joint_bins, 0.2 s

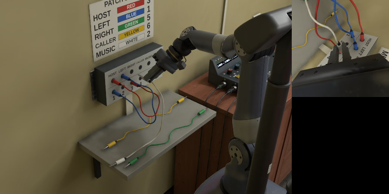R joints 15 14 89 48 69 -21, 512 37 237, 38 61 -69, 1 74 67, 13. Torso joints 402. Camera -412 912 953, 62 -58 -53, -68 -73 0

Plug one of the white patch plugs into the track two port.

117 135 135 138 122 116 0 128
